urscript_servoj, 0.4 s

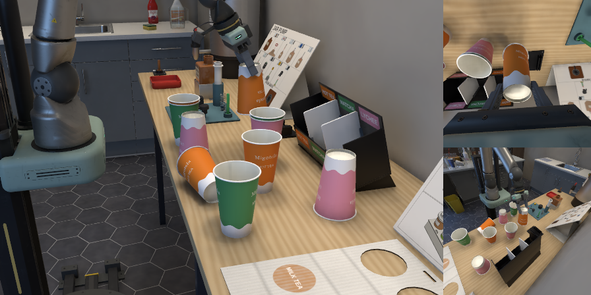R joints 28 8 27 116 -4 30 0, 548 -23 231, 46 0 -89, -1 100 0, 56. Torso joints 521. Camera 180 -1163 502, 23 89 -39, 97 -25 0
servoj([0.4951, 0.1345, 0.4723, 2.0264, -0.0783, 0.5176, 0.0077])
rq_move(125)
set_torso([0.521])

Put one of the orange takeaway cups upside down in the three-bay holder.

servoj([0.5665, 0.1638, 0.4564, 1.8542, 0.0147, 0.5306, -0.1534])
rq_move(127)
